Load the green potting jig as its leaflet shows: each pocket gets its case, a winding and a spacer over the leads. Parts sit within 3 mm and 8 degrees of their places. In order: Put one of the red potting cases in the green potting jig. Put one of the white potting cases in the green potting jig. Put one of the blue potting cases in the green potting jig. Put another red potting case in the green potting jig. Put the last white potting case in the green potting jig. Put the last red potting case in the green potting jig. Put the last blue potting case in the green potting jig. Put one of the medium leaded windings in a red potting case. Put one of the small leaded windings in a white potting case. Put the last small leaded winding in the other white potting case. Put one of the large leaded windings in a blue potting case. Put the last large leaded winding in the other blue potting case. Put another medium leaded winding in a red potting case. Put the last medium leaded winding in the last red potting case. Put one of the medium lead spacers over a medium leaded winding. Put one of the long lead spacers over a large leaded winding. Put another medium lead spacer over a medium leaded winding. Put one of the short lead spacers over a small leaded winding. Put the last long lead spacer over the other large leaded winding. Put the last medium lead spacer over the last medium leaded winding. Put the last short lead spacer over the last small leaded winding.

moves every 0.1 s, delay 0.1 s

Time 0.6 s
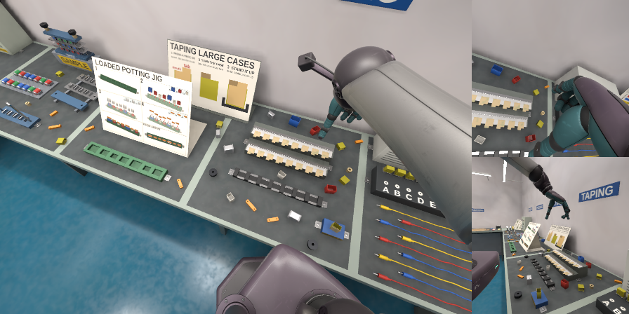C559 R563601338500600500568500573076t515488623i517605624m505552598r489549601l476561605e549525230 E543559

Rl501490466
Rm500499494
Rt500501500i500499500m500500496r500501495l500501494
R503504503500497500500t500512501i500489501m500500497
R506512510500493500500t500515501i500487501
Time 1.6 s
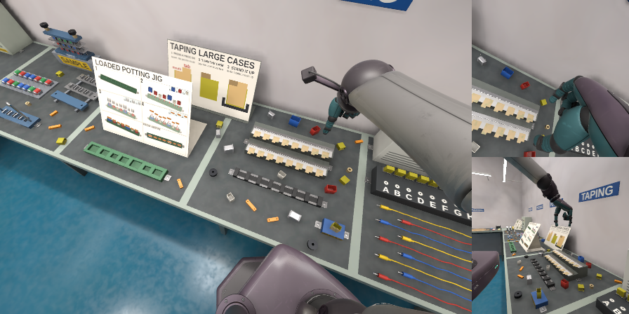C559 R568614350500600499545501589034t515513624i515580625m506544574r490540566l478539560e559528246 E543559

R522552546501469501500i500495500
R523553546501469501500t500502500i500496500
R522552546502469500500t500498500i500499500
R522552546502469500500t500506499i500493499m500500499r500500499l500500499e581568544
R522551546502469500500t500501500i500499500m500499500r500499500l501500500e576581541
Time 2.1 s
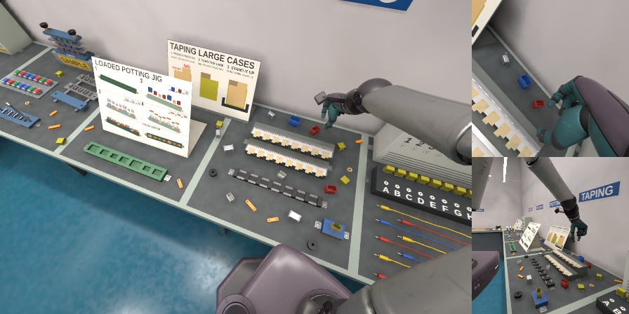C559 R578638371500600499498501600024t515520624i516573625m506544574r490540566l478539560e589547269 E543559

R521550544501471501500t500507499i500493499m500500499r500500499l501500499
R519547540501475501500t500499500i500502500m500500501r500500501l500500501
R515542531501480501500i499502500
R510533520502484500500
R506522510501489500500
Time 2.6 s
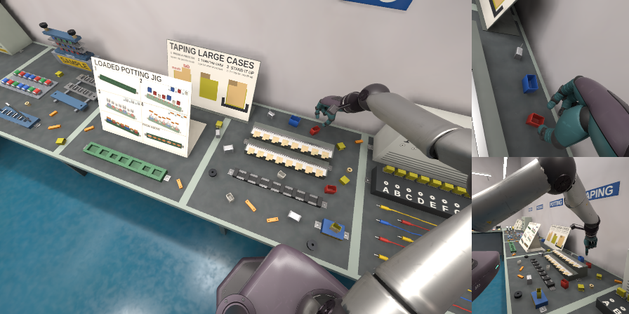C559 R586660389500600499459501591019t515523624i515571625m506543574r490540566l478539560e608581283 E543559

Rl501500500
hold
hold
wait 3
R500498498
R500497498
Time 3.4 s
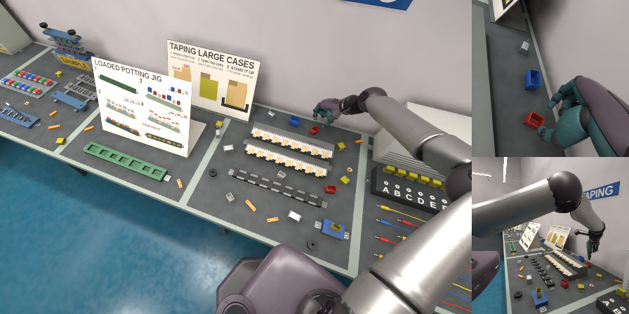C559 R587664391500600500453500588020t515522624i515571625m506543575r490540567l479539560e609585285 E543559

hold
hold
hold
R500508500
R501517500
R501524501
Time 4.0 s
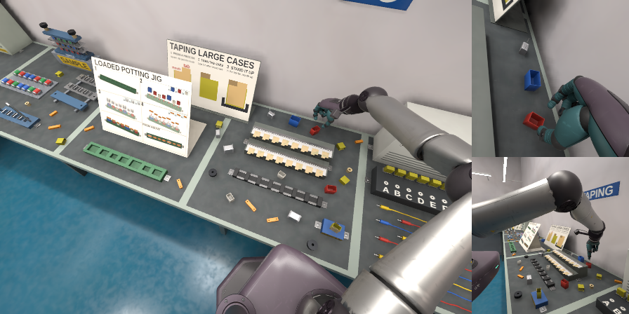C559 R587665392500600500453500588020t515522624i515571625m506543575r490540567l479539560e609586285 E543559

R501524501t500504500i500496500
R499522500
R499519499t500504500i500496500
R500512498t500503500i500496500
Rt500503500i500496500
